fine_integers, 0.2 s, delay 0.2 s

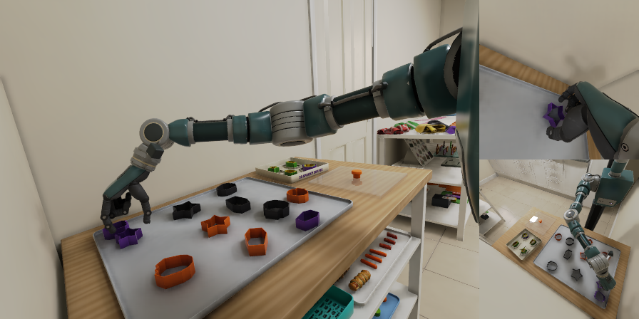R 673 125 917, -1 0 -100, 43 90 0, 39, tips 15 10 124, 15 84 125, 6 44 74, -10 40 66, -22 39 60. Base. Camera 128 314 1147, 65 -73 -21, -75 -65 -12
67338,12492,91681,-6965,-30519,-12,3883,1505,975,12449,1520,8360,12519,646,4356,7422,-974,4000,6569,-2150,3870,5961,0,0,0

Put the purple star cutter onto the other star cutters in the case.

67626,13377,91527,-6922,-30631,-29,3915,1543,958,12451,1523,8378,12520,648,4374,7363,-983,4073,6489,-2129,3864,5960,-3,5,-3
